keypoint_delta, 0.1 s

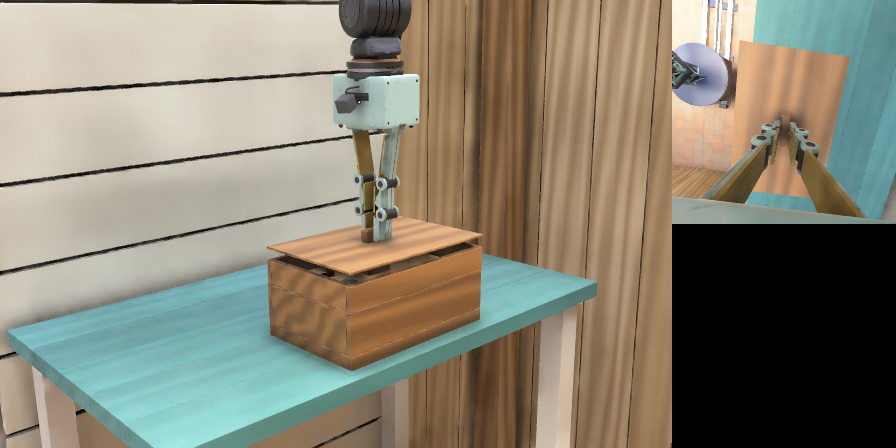R 59 305 1218, 0 100 0, -66 0 75, 15. Base. Camera 484, -1 24 97, 100 2 0

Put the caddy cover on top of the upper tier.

R500501499490500511510500489 B500500500
